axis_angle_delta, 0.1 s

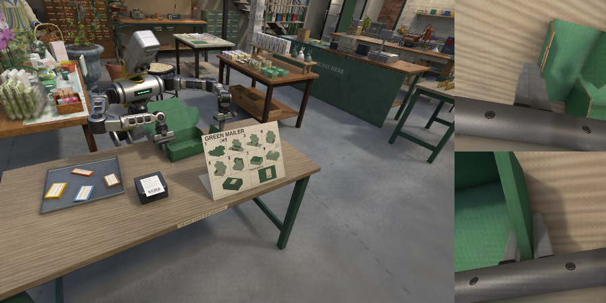R 465 -83 23, 33 -5 -94, -15 -99 0, 9. L 527 272 81, -1 -8 -100, -15 -99 8, 0. Base. Camera 1441 -653 806, -56 61 -56, 70 71 7

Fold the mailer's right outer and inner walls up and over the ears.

right position: 0.3 -0.2 -1.1; rotation: -0.17 -0.98 -0.10 2.6; gripper: 0.4
left position: 0.1 -0.1 -0.2; rotation: -0.94 0.33 -0.12 0.5
base: 0.0 0.0 0.0
